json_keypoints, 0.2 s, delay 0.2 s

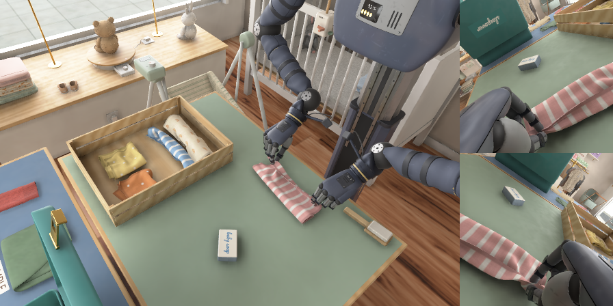R 283 -98 832, 21 9 -97, 97 -9 21, 0, tips 16 39 123, 16 55 124, 7 45 64, -10 42 58, -22 42 52. L 298 92 831, 18 -22 -96, -97 11 -20, 0, tips 16 -39 124, 16 -55 125, 7 -45 65, -10 -43 58, -21 -41 52. Base. Camera 870 332 1604, -46 -51 -72, -77 64 3
{"right": {"points": [257.8, -108.3, 949.2, 273.6, -96.9, 830.4, 293.1, -98.7, 834.5], "thumb": [15.7, 39.4, 122.9], "index": [16.3, 55.4, 124.2], "middle": [6.8, 44.9, 64.4], "ring": [-9.7, 41.9, 57.8], "little": [-22.0, 41.6, 52.3]}, "left": {"points": [277.2, 118.4, 946.3, 288.7, 92.9, 829.1, 308.1, 90.8, 833.2], "thumb": [15.6, -39.2, 123.7], "index": [16.4, -54.7, 124.9], "middle": [6.7, -45.0, 64.8], "ring": [-9.9, -42.5, 57.6], "little": [-21.5, -41.2, 52.1]}, "base": [0.0, 0.0, 0.000]}

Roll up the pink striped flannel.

{"right": {"points": [248.1, -107.7, 944.3, 258.8, -95.1, 825.1, 278.4, -96.9, 828.3], "thumb": [15.7, 42.2, 122.0], "index": [16.6, 52.4, 123.2], "middle": [6.8, 45.0, 64.0], "ring": [-9.8, 41.9, 57.9], "little": [-20.9, 40.7, 52.0]}, "left": {"points": [265.3, 119.1, 941.7, 272.1, 94.6, 824.0, 291.7, 92.4, 827.3], "thumb": [15.5, -44.8, 121.8], "index": [16.6, -50.1, 123.8], "middle": [6.7, -44.9, 64.8], "ring": [-10.1, -42.7, 56.9], "little": [-21.2, -41.3, 51.5]}}
